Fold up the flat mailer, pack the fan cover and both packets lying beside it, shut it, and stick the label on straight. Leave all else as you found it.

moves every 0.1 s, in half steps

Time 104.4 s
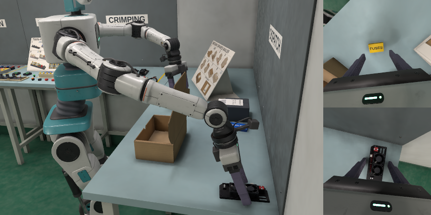C523 R550642413534594494482500402084e459556437 L515626575514598489563500578092e462547642

hold
hold
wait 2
R499498499
hold
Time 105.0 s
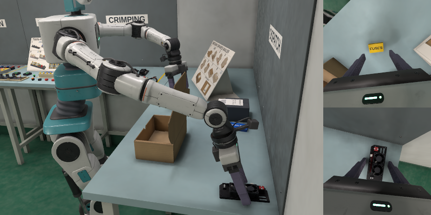C523 R550642413534594494482500402084e459556437 L515626575513599489563500578092e462547642

hold
hold
R500500500500500500470 L499524499500504500500
L499550496500506500500
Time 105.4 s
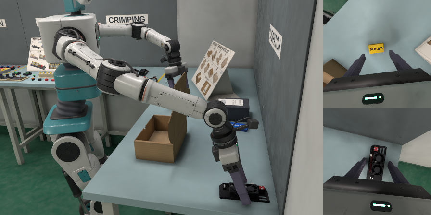C523 R550642413534594494482500402084e459556436 L514630575513599489564500577092e462548642

L499562496500506500500
L500560497500506500500
L499550499
L499534499
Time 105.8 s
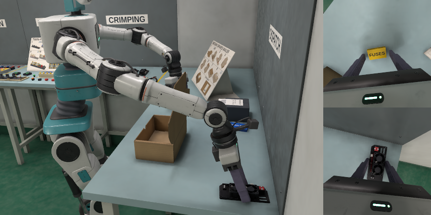C523 R550642413534594494482500402061e459556436 L514641574512599489567500575092e461555639

L500518500
hold
R500500500500500500504
hold
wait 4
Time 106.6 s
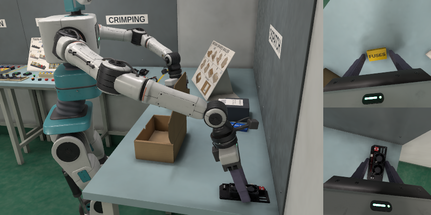C523 R550642413534594494482500402061e459556437 L514643574513599488567500575092e461556639

R500466500 L500500500500500500473
R497432500
R477414500
R450414501500498500500
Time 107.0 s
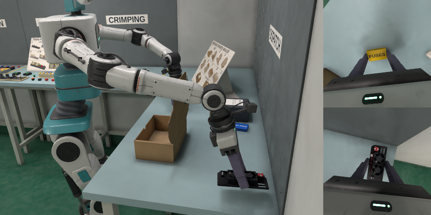C523 R547628413534594493482499402061e454550432 L514643574513599488567500575069e461556639

R415434502500486500500
R385458503503472500500
R371472503503464500500
R370476504501460501500
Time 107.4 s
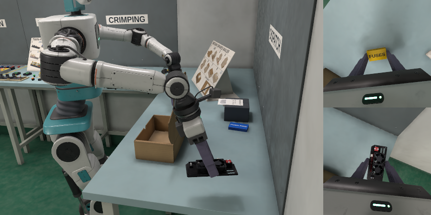C523 R522618413535594500503499400061e428542420 L514643574512599488567500575069e461556639

R371476506501456501500e381474482
R370476507503456503500
R368478511503456503500
R370478516501456501500
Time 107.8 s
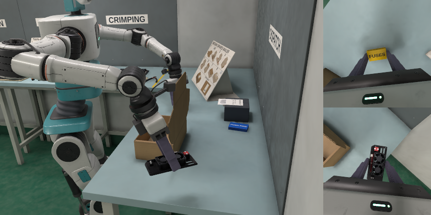C523 R493613415533594512535499406061e402536418 L514643574513599488567500575069e461556639

R377480537501458501500e391488523
R386484561501458501500e406494527
R413490591501456501500e429494525
R444498614501456501500e464494515
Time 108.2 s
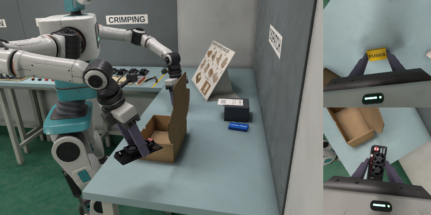C523 R472610431527594521563499422061e381534424 L514643574513599488567500575069e461556639

R476504627501456501500e496496501
R499508633501456501500e533500488
R518512633501456501500e565508475
R530514628501456501500e588514470
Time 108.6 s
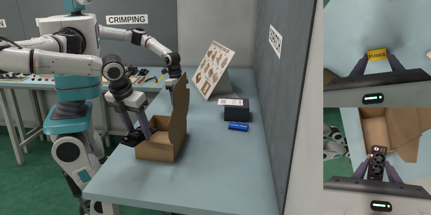C523 R472612460518594529585500447061e387534422 L514643574513599489567500575069e461556639

R538514625501458499500e609518474
R544514622501460499500
R547514616500472500500
R548516607500484500500
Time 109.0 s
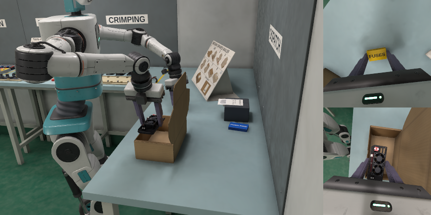C523 R482616486510594532595500470061e414539418 L514643574513599489567500575069e461556639

R543512590
R535508567
R519504537501500499500
hold
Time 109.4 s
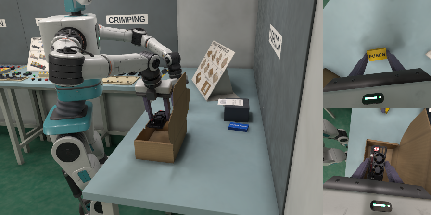C523 R488618498509594532596500472061e432543421 L514643574513599489567500575069e461556639

hold
hold
R501524499
R503548497
